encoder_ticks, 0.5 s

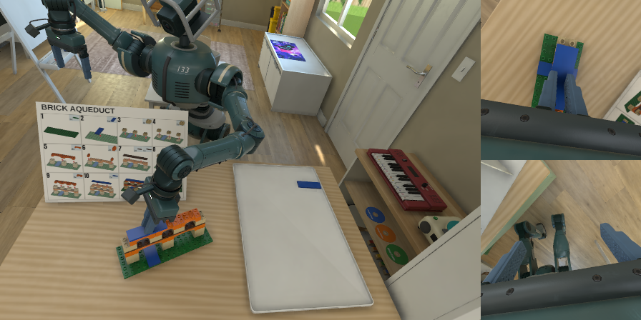R joints 148 47 -116 108 -49 98 -125, 357 -212 1074, 0 0 -100, 0 -100 0, 110. L joints 90 41 -72 59 -94 86 -17, 637 315 929, 28 -19 -94, -56 -83 0, 13. Torso joints 267. Base. Camera 923 599 1526, -72 -22 -66, -42 89 17
3737,2582,725,3275,1494,3158,621,110,3067,2513,1234,2716,977,3030,1855,13,267,0,0,2048

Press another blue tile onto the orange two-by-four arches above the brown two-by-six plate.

3738,2580,726,3274,1495,3160,621,110,3086,2551,1238,2761,991,3080,1855,42,267,0,0,2048
